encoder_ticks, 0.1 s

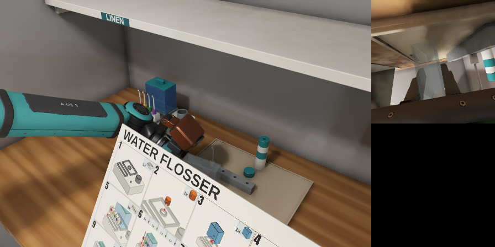R joints 6 -8 126 -72 64 110, 563 -247 911, 15 -88 -46, 99 17 0, 29. Camera 92 -566 1456, 65 51 -56, 62 -79 0
2120,1960,3483,1232,2778,3305,29

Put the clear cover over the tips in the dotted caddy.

2112,1953,3466,1245,2792,3283,25
